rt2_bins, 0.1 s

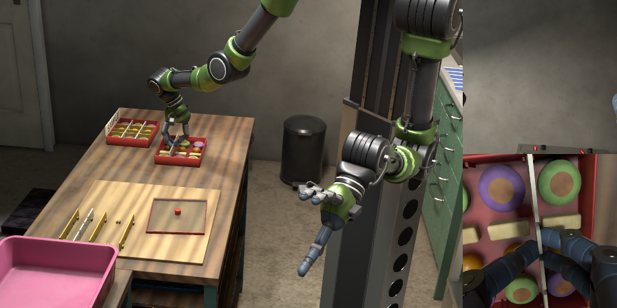R 150 -715 53, 10 -8 -99, 74 -66 13, 0, tips 0 -8 145, 12 7 146, -12 8 146. L 531 383 423, 94 34 0, 0 0 -100, 126, tips 0 75 145, 12 -74 147, -12 -74 147. Base. Camera 1175 1027 1023, -53 -72 -45, -81 58 3

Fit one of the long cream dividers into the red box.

0 128 128 128 128 128 128 255 128 128 128 128 128 128 128 128 128 128 128 128 128 128 128 0 128 128 128 128 128 128 128 128 128 128 128 128
